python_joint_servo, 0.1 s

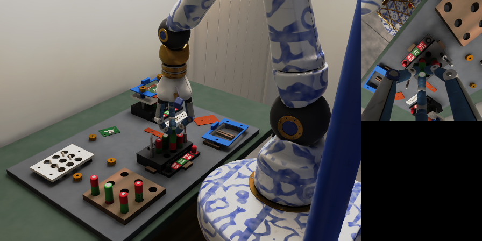R joints -4 11 -9 130 3 39 -23, 388 -26 119, 0 0 -100, 97 26 0, 12, tips 0 -12 146, 12 7 146, -13 8 146. Torso joints 516. Base. Camera -161 666 630, 53 -70 -48, -79 -61 2
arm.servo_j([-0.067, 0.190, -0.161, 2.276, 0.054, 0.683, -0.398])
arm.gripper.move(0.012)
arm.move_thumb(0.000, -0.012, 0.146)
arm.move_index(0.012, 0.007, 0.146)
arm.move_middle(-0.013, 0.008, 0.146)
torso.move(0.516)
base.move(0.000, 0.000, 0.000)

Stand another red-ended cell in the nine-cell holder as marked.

arm.servo_j([-0.068, 0.197, -0.159, 2.289, 0.056, 0.664, -0.398])
arm.gripper.move(0.000)
arm.move_thumb(0.000, 0.003, 0.138)
arm.move_index(-0.007, -0.004, 0.133)
arm.move_middle(0.006, -0.002, 0.134)
